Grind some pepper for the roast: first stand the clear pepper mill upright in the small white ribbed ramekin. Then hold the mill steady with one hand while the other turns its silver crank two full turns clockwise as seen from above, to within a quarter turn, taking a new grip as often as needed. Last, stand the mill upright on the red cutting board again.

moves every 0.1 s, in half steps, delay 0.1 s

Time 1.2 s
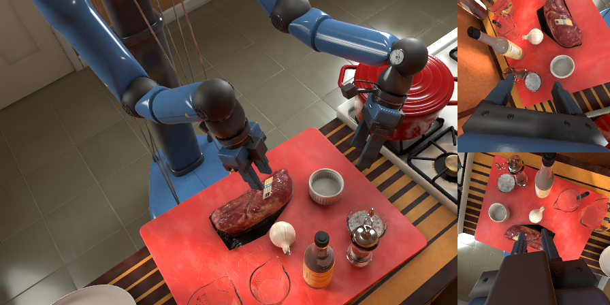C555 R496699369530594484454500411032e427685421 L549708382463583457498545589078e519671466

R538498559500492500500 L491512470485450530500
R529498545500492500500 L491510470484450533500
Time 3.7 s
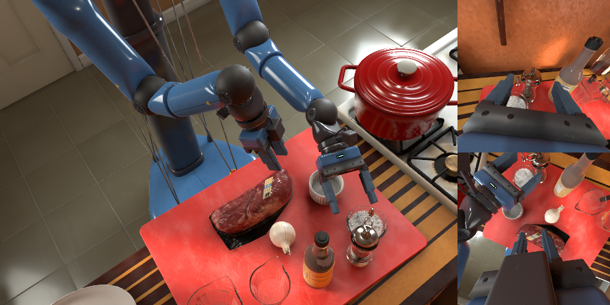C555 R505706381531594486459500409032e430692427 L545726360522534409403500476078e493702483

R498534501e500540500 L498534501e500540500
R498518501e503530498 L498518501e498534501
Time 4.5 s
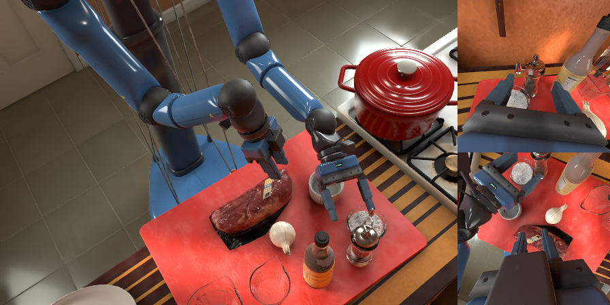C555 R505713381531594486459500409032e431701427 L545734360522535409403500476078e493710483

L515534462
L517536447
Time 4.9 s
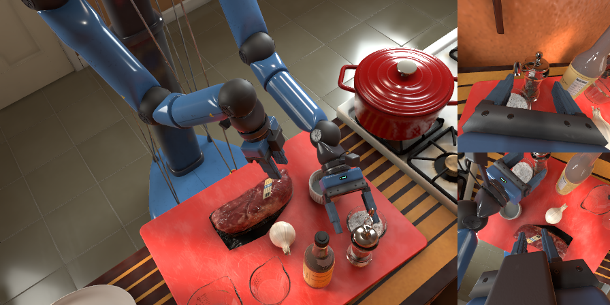C555 R505713381531594486459500409032e431701427 L548740352522534409403500476078e497704474

L510514466499500498500
L507508475
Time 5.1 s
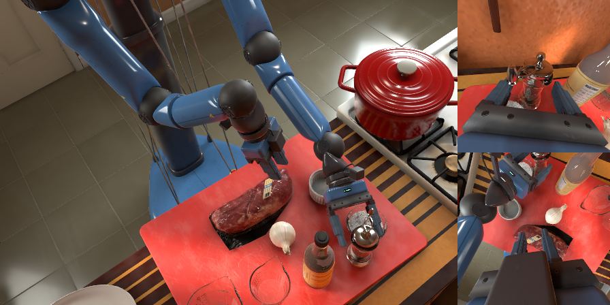C555 R505713381531594486459500409032e431701427 L549743346522534409403500476078e501698467

R500498503 L504504485500498500500
hold
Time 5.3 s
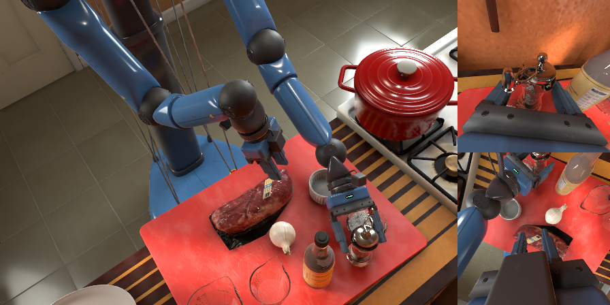C555 R505713381531594486459500409032e431701427 L550744343522533408403500476078e503692462

L500502500
L500500500500500500460
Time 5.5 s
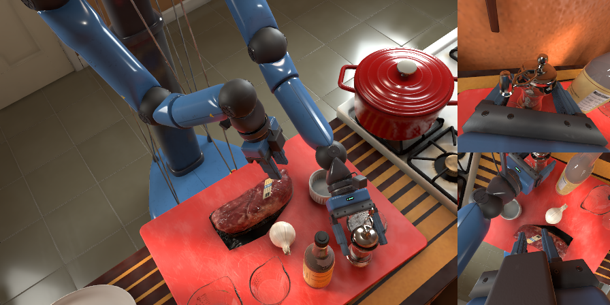C555 R505713381531594486459500409032e431701427 L550744343523534409403500476078e503690460

L500498500500500500460
L500498500500500500460
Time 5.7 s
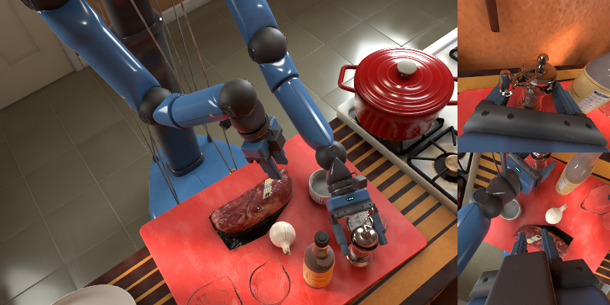C555 R505713381531594486459500409032e431701427 L550744343523534409403500476078e504690460

hold
L500500500500500500460
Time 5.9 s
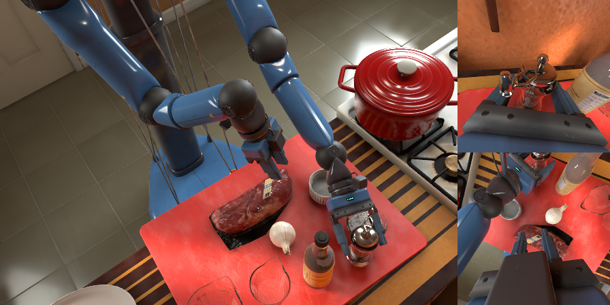C555 R505713381531594486459500409032e431701427 L550744342523534409403500476068e504690460

L500500500500500500490
L500500500500500500490
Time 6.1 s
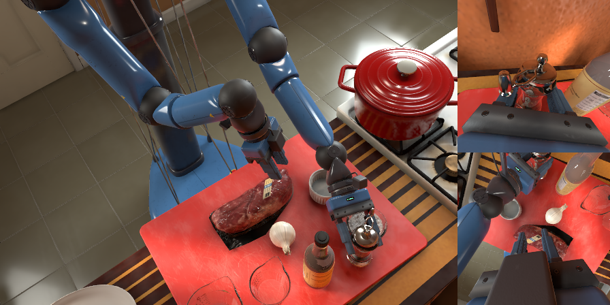C555 R505713381531594486459500409032e431701427 L551744342523534409403500476055e504690460

L500500500500500500490
hold
L498490501
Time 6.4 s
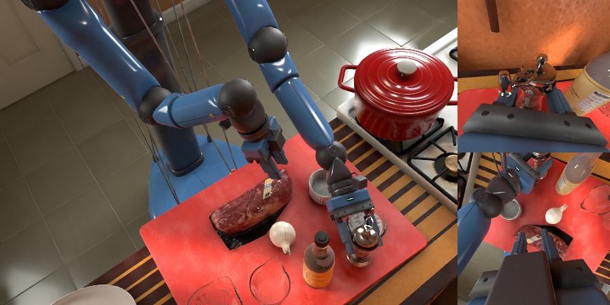C555 R505713381531594486459500409032e431701427 L551744342523534409403500476055e504689460

L498476501
L500462500
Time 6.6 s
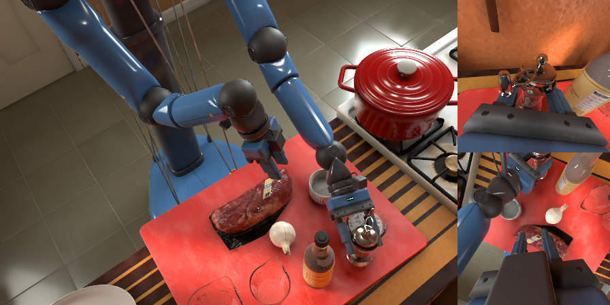C555 R505713381531594486459500409032e431701427 L550744342523534409403500476055e503691461

L498448504
L497440510
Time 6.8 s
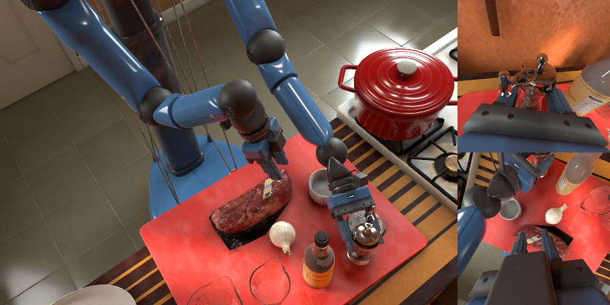C555 R505713381531594486459500409032e431701427 L550740342523534409403500476055e502694463

L492446527
L485458555
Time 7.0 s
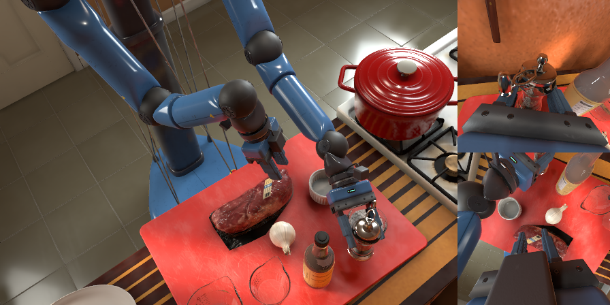C555 R505713381531594486459500409032e431701427 L550734343523534409403500476055e500697466

L477466575500498500500
L473472587
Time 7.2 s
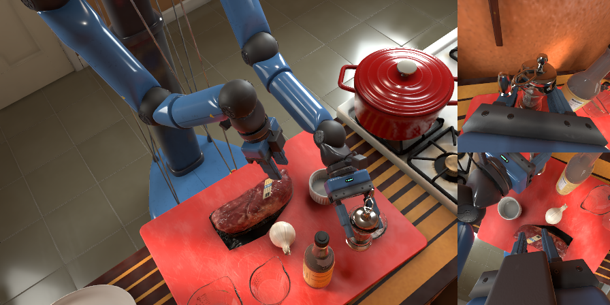C555 R505713381531594486459500409032e431701427 L549729349523534409403500476055e497703473

L470480594498498501500
L469492595497498500500
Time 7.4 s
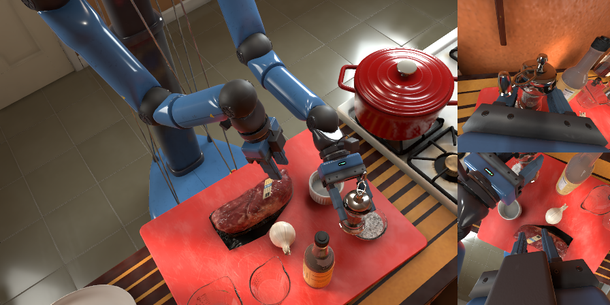C555 R505713381531594486459500409032e431701427 L546726358524535409403500475055e493710482

L469502595499498498500
L470510589500498500500
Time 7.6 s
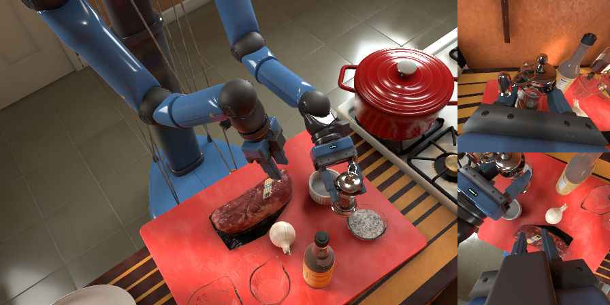C555 R505713381531594486459500409032e431701427 L543725369525534409404500473055e488715491

L475516579498498501500
L480516563
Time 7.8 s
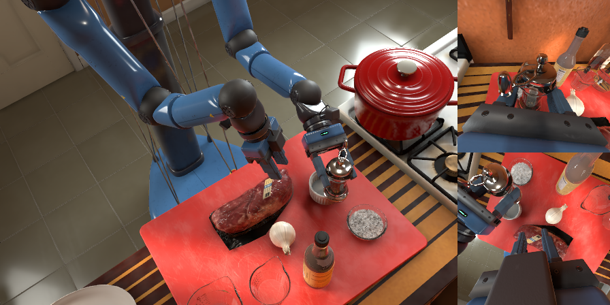C555 R505713381531594486459500409032e431701427 L539726380526534410404500472055e484719500

L485512545
L490506521500500500500
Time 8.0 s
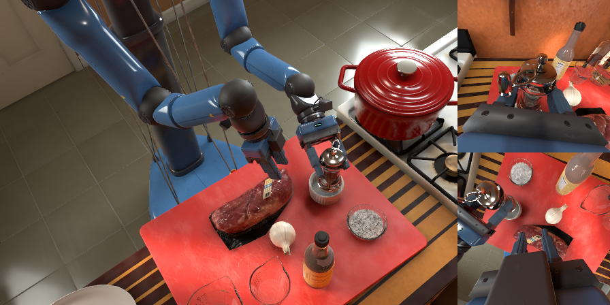C555 R505713381531594486459500409032e431701427 L537728387526534410404500472055e480720507

hold
hold
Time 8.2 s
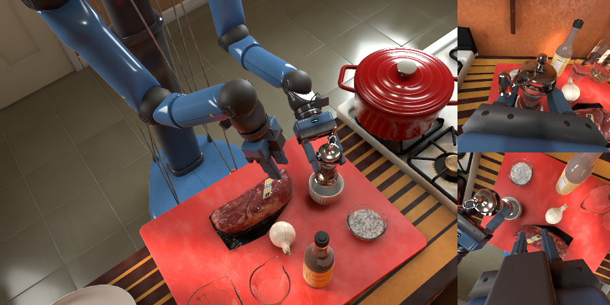C555 R505713381531594486459500409032e431701427 L536729390526534410404500472055e478721510

hold
L500520500
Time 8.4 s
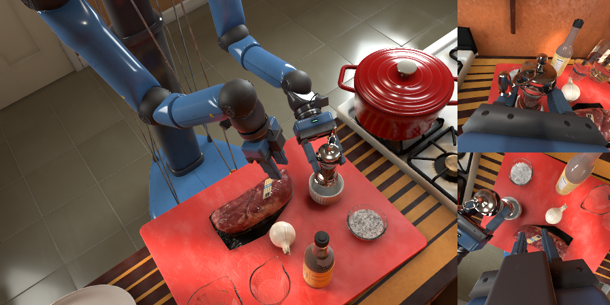C555 R505713381531594486459500409032e431701427 L536729390526534410404500472055e479721510

L498540501
L500548503
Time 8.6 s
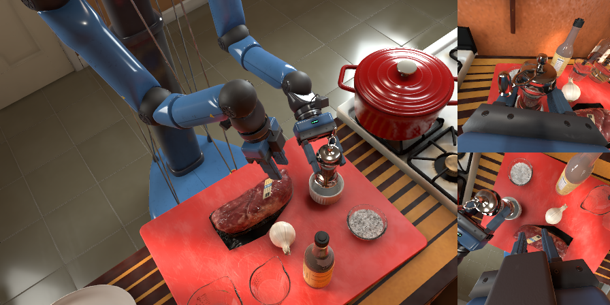C555 R505713381531594486459500409032e431701427 L536731389526534410404500472055e479721510

L498546501
L498538501
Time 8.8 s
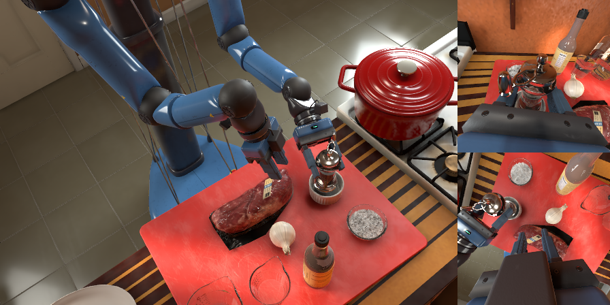C555 R505713381531594486459500409032e431701427 L536736390526534410404500472055e478721510

L500526500500500500514
L501514502
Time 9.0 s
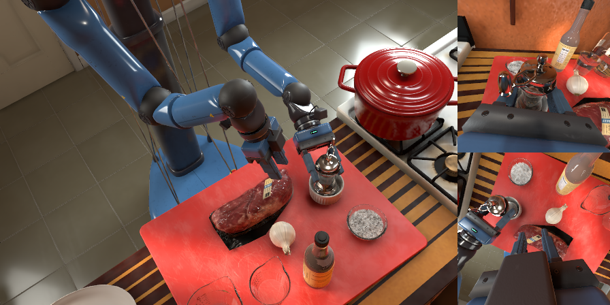C555 R505713381531594486459500409032e431701427 L536741390526534410404500472055e478721511

hold
hold
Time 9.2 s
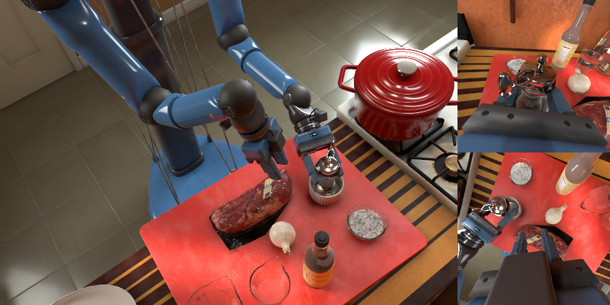C555 R505713381531594486459500409032e431701427 L536742390526534410404500472055e478721510

L498502501
hold
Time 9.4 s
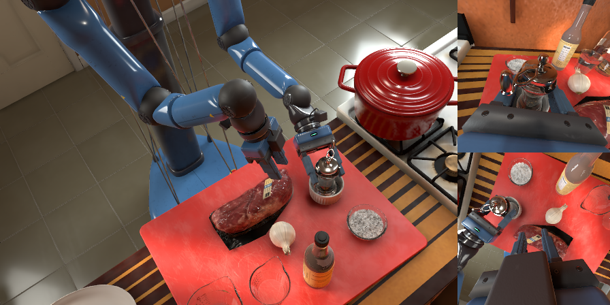C555 R505713381531594486459500409032e431701427 L536742390526534410404500472068e478721511

R502500503
R520502515 L499500498493500497500
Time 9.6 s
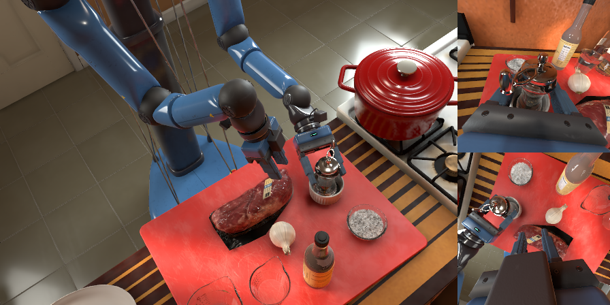C555 R505713381531594486459500409032e431701427 L536743390526534410404500472069e478721511

R539504529 L499500498484500494500
R551504538 L500502500481500494500
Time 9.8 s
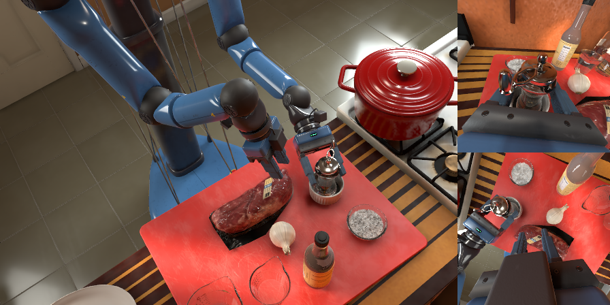C555 R507714382531594486460500409032e432700428 L536743389527532409404500472069e478721511

R557504540 L501502502479500495500
R557506540 L500500500479500495500
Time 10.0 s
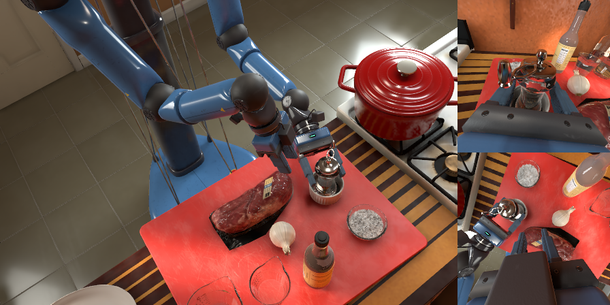C555 R512714386531594486460500409032e435699430 L536743389527524407404500472069e477721511

R552506537 L500500500481500494500
R548504534 L500500500484500494500
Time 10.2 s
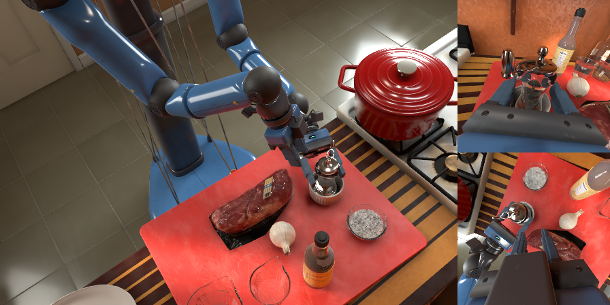C555 R519715391531594486459500409032e438697431 L536743389528517405404500472069e477721512

R548504537 L500502500484500494500
R556504541 L500502500484500494500
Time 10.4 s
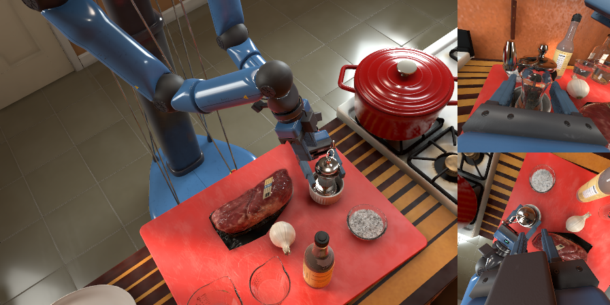C555 R524716395531594486459500409032e441695433 L536744389528510404404500472069e478721512

R563506544 L501500502487500495500
R555506540 L501498502492500499500
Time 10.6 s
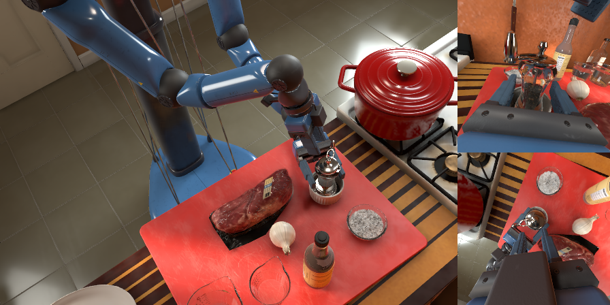C555 R531716399531594486459500409032e445693435 L536744389528504404404500472069e478721511

R541504530
R520500515
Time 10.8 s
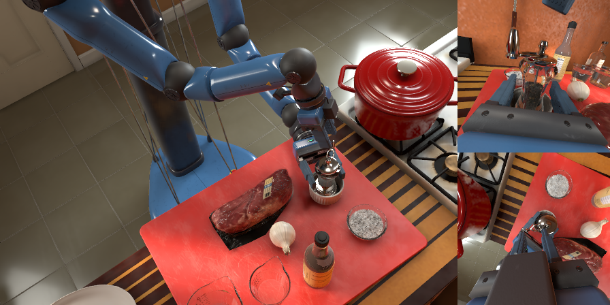C555 R537717404531594486459500409032e448689437 L536744390528500404404500472069e478721510

hold
hold
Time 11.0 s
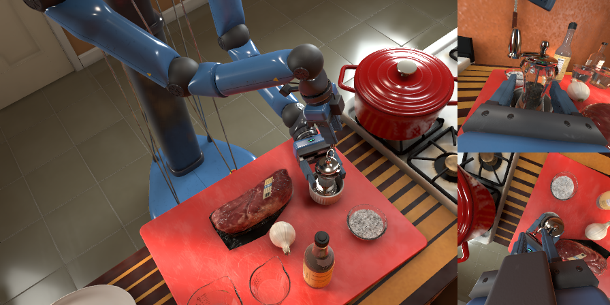C555 R540717406531594486459500409032e450688438 L536744390528500404404499472069e478721510

L500498500500500500460
L500498500500500500460
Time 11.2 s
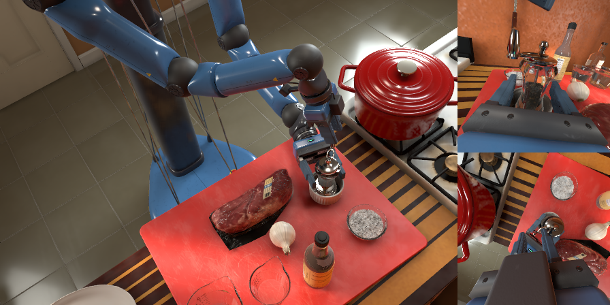C555 R540717406531594486459500409032e450688438 L536744389528500404404500472069e478721510

L501500502500500500460
hold
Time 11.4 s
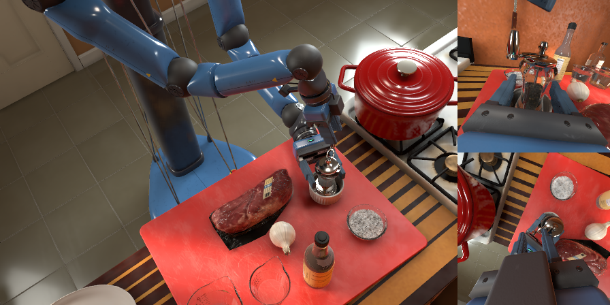C555 R540717405531594486459500409032e450688438 L536744389528500404404500472069e478721510

L500500500500500500460
L499498498499500498460
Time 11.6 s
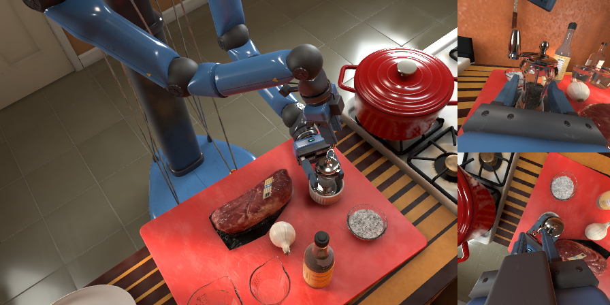C555 R540717406531594486459500409032e450688438 L536744390528500404404499472052e478721510

L497498500500500500490
L500498500500500500490
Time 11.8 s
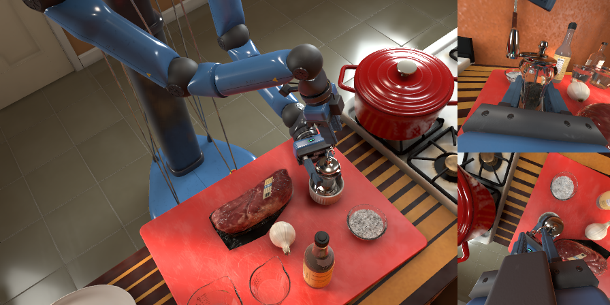C555 R540717406531594486459500409032e450688438 L536744390528500404404500472045e478721510

L500498500500500500490
hold
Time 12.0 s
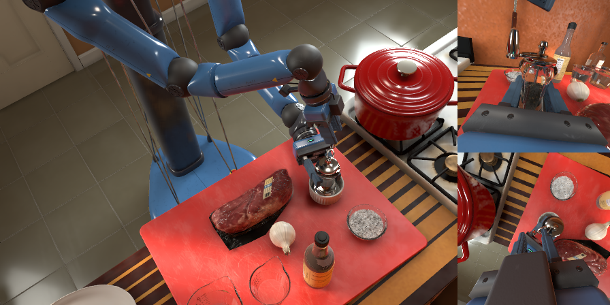C555 R540717405531594486459500409032e450688438 L536744389528500404404500472045e478721510

hold
L500500500
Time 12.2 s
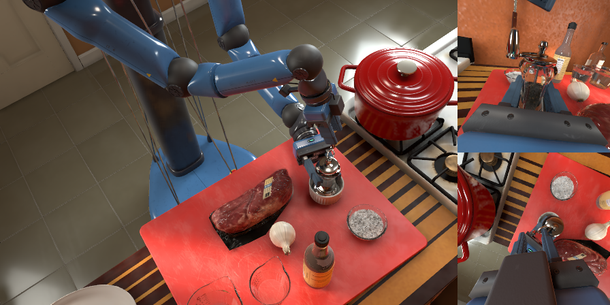C555 R540717405531594486459500409032e450688438 L536744389528500404404500472045e478721510

L500502500
hold
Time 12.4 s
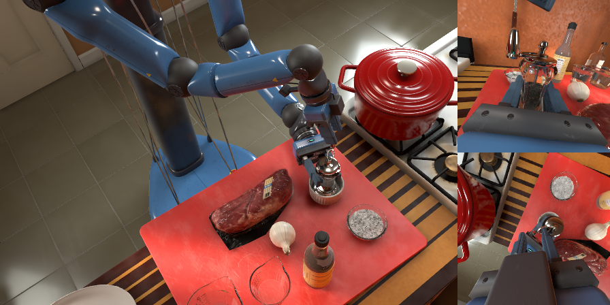C555 R540717406531594486459500409032e450688438 L536744389528500404404500472045e478721510

hold
R500504500
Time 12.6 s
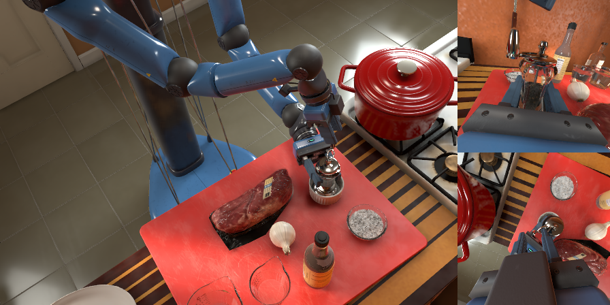C555 R540717406531594486459500409032e450688438 L536744389528500404404500472045e478721510

R502520499
R503536498
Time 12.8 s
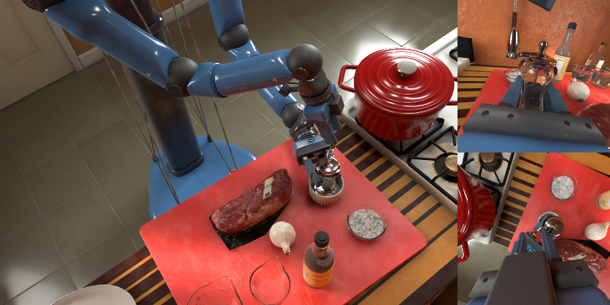C555 R540718406531594486459500409032e450688438 L536744389528500404404500472045e478721510

R502538499
R500530500
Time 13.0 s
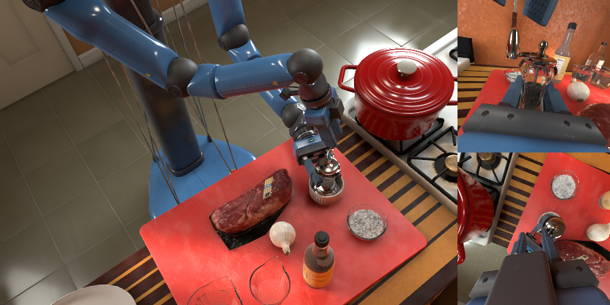C555 R540722405531594486459500409032e449689438 L536744389528500404404500472045e478721510

R500518500
hold
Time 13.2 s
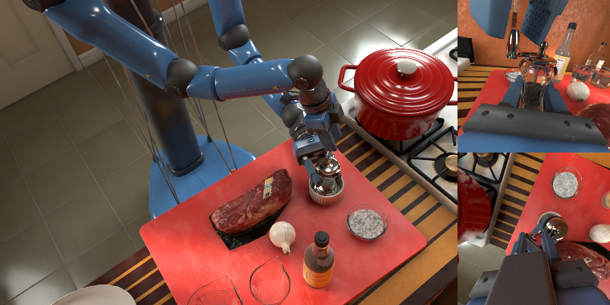C555 R540725405531594486459500409032e448690438 L536744389528500404404500472045e478721510

hold
R500498500499500498497
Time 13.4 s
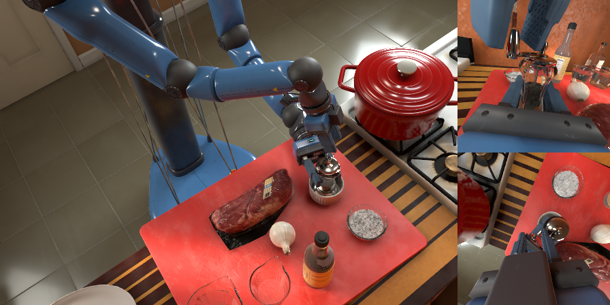C555 R540726405531594486459500409032e448690438 L536744389528500404404500472045e478721510

R500498500499500498496
R500500500
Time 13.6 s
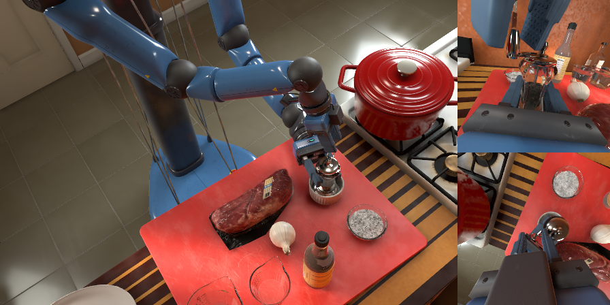C555 R540726405531594486459500409032e448690438 L536744389528500404404500472045e478721510

hold
R500500500501500502497
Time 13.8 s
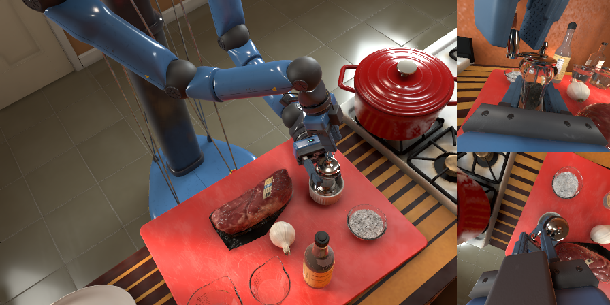C555 R540726405532594486459500409028e448690438 L536744389528500404404500472045e478721510

hold
R500500500500500500497
